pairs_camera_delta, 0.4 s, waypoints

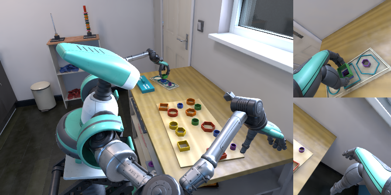R 383 169 679, 5 87 50, 97 -16 19, 96, tips 15 -12 123, 21 106 124, 4 106 125, -13 107 122, -28 104 102. L 137 -176 1555, 5 87 49, -84 30 -45, 37, tips 15 -21 125, 23 -74 126, 6 -72 125, -10 -40 64, -21 -39 58. Base. Camera 696, -5 -87 -50

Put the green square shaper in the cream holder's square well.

R: position x=+0 y=+0 z=+0 | L: position x=-3 y=+1 z=+12 rotation rx=+0.2 ry=-0.1 rz=+0.0 grip=-15 thumb thumb_x=+0 thumb_y=-3 thumb_z=+0 index index_x=+0 index_y=+0 index_z=+0 middle middle_x=+0 middle_y=+2 middle_z=+0 ring ring_x=+0 ring_y=+0 ring_z=+0 little little_x=+0 little_y=+0 little_z=+0 | base forward=+0 left=+0 turn_left=+0.0
